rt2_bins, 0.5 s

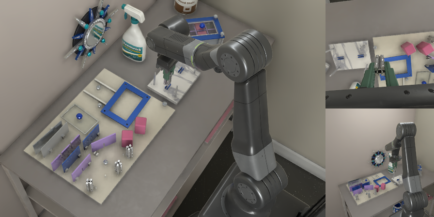R 519 -196 246, 0 0 -100, -1 100 0, 19. Base. Camera 78 642 1445, 26 -49 -83, -82 -57 8

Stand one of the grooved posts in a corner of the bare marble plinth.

0 125 71 104 128 129 132 254 128 128 128
